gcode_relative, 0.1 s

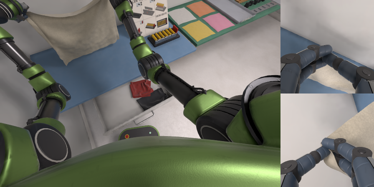R 925 55 1219, 81 29 -50, -56 16 -81, 0, tips 0 -3 141, 12 0 144, -12 2 146. L 777 500 1218, 80 29 -53, 50 -81 32, 0, tips 0 1 140, 12 -1 143, -12 -6 145. Base. Head -9 66. Camera 95 -6 1544, 40 -6 -91, -15 -99 0

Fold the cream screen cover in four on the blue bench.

T1 G91 G1 X-8.6 Y-2.7 Z-5.2 A-0.4 B1.1 C0.0 S0.0
T2 G91 G1 X-8.3 Y-2.5 Z-5.2 A-0.3 B1.2 C0.0 S0.0
